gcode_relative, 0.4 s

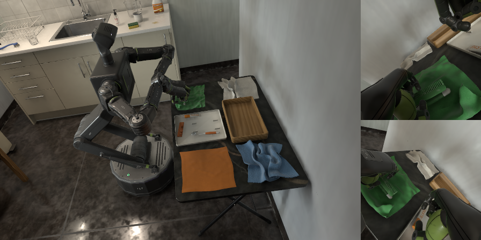R 414 -135 98, 0 0 -100, 94 33 0, 15, tips 17 26 107, 17 68 108, 7 43 74, -10 40 66, -21 39 60. L 430 23 26, 28 1 -96, -96 -7 -28, 13, tips 17 -27 107, 18 -65 108, 6 -45 65, -10 -42 57, -22 -42 52. Base. Camera 547 -1335 1029, -10 74 -66, 99 0 -15

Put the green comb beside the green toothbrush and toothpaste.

T2 G91 G1 X1.3 Y0.1 Z-6.7 A0.0 B0.0 C0.0 S0.0
